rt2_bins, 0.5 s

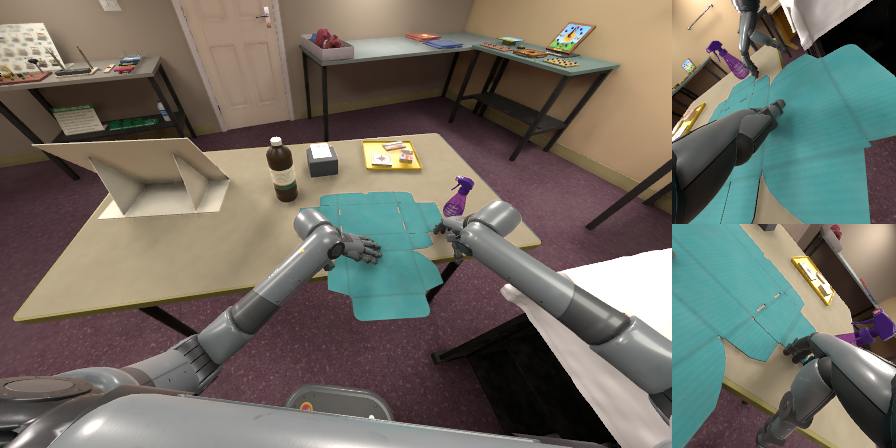R 573 -302 739, -8 -14 -99, 98 19 -10, 96, tips 17 -15 120, 29 109 122, 6 107 123, -18 110 119. L 485 1 717, -4 3 -100, -49 87 4, 28, tips 59 -103 74, 33 -140 100, 6 -154 100, -22 -144 97. Base. Head 6 49. Camera 124 8 1308, 66 6 -75, 10 -100 0

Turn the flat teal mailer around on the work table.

0 184 169 129 127 128 139 0 128 128 128 128 128 128 128 130 129 128 128 128 128 128 128 128 128 128 184 128 128 128 128 128 129 128 129 129 128 128 128 128 128 128 128 128
